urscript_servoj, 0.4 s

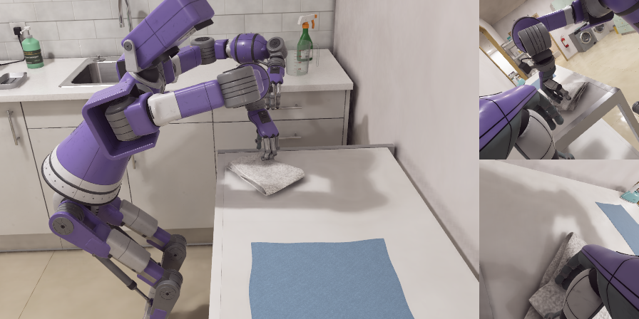R joints 141 13 -107 106 92 -95 146, 456 -4 43, -14 15 -98, 53 -82 -20, 45, tips 15 17 124, 21 77 125, 4 77 125, -13 78 122. L joints 128 62 -92 86 -37 80 102, 490 220 114, -4 -26 -97, 13 96 -26, 45, tips 15 -17 124, 21 -77 125, 4 -77 125, -12 -77 121. Torso joints 338. Camera 376 -1399 712, 0 89 -45, 100 -2 -3
servoj([2.4593, 0.2192, -1.8663, 1.8480, 1.5998, -1.6638, 2.5504]) # right
rq_move(134) # right
set_thumb([0.015, 0.017, 0.124]) # right
set_index([0.021, 0.077, 0.125]) # right
set_middle([0.004, 0.077, 0.125]) # right
set_ring([-0.013, 0.078, 0.122]) # right
servoj([2.2379, 1.0898, -1.6052, 1.4989, -0.6466, 1.3972, 1.7853]) # left
rq_move(135) # left
set_thumb([0.015, -0.017, 0.124]) # left
set_index([0.021, -0.077, 0.125]) # left
set_middle([0.004, -0.077, 0.125]) # left
set_ring([-0.012, -0.077, 0.121]) # left
set_torso([0.338])

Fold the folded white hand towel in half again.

servoj([2.4473, 0.1262, -1.8351, 1.8216, 1.6295, -1.6841, 2.6177]) # right
rq_move(134) # left
